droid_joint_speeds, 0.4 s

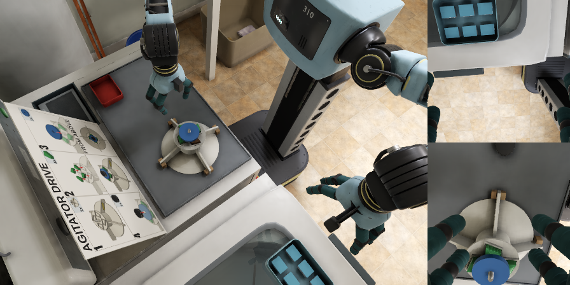R joints 92 18 -85 86 91 -96 -125, 484 -26 170, 0 0 -100, -98 -22 0, 58, tips 19 -37 131, 19 37 131, -19 37 131, -19 -37 131. L joints 24 115 -9 107 -63 99 -78, 350 451 300, 0 0 -100, 0 -100 0, 112, tips 19 66 131, 19 -66 131, -19 -66 131, -19 66 131. Torso joints 755. Base. Camera 648 421 882, -25 -35 -90, -86 51 4

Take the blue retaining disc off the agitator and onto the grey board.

[0.03, -0.54, -0.04, -0.46, -0.01, 0.04, 0.30, 0.47, 0.000, 0.000, 0.000, 0.000, 0.000, 0.000, 0.000, 0.000, 0.000, 0.000, 0.000, 0.000, 0.00, 0.00, 0.00, 0.01, 0.00, 0.00, 0.01, 0.00, 0.000, 0.000, 0.000, 0.000, 0.000, 0.000, 0.000, 0.000, 0.000, 0.000, 0.000, 0.000, 0.002, 0.000, 0.000, 0.000]
